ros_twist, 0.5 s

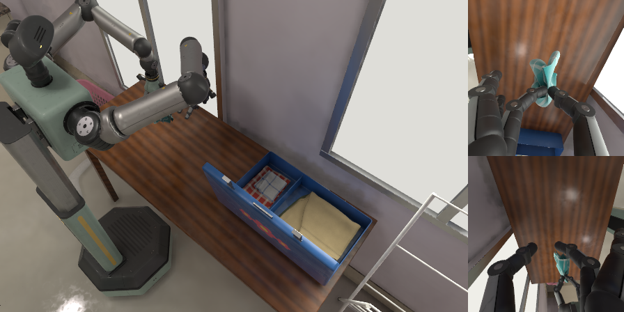R 540 -216 360, 0 6 -100, -100 1 1, 28, tips 0 -24 145, 23 102 129, 0 22 146, -23 102 129. L 480 21 261, 0 -1 -100, 99 14 0, 0, tips 0 12 145, 23 -77 145, 0 -5 147, -23 -78 145. Base. Camera -176 -1065 1452, 44 40 -80, 67 -74 0

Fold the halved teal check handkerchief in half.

right_twist: {linear: {x: 0.000, y: -0.001, z: 0.000}, angular: {x: 0.00, y: 0.00, z: 0.00}}
right_gripper: {position: 0.029}
right_thumb: {thumb_x: 0.000, thumb_y: 0.000, thumb_z: 0.000}
right_index: {index_x: 0.000, index_y: 0.000, index_z: 0.000}
right_middle: {middle_x: 0.000, middle_y: 0.000, middle_z: 0.000}
right_ring: {ring_x: 0.000, ring_y: 0.000, ring_z: 0.000}
left_twist: {linear: {x: 0.000, y: -0.002, z: 0.000}, angular: {x: 0.00, y: 0.00, z: 0.00}}
left_gripper: {position: 0.000}
left_thumb: {thumb_x: 0.000, thumb_y: 0.000, thumb_z: 0.000}
left_index: {index_x: 0.000, index_y: 0.000, index_z: 0.000}
left_middle: {middle_x: 0.000, middle_y: 0.000, middle_z: 0.000}
left_ring: {ring_x: 0.000, ring_y: 0.000, ring_z: 0.000}
cmd_vel: {linear: {x: 0.035, y: -0.265}, angular: {z: -0.069}}
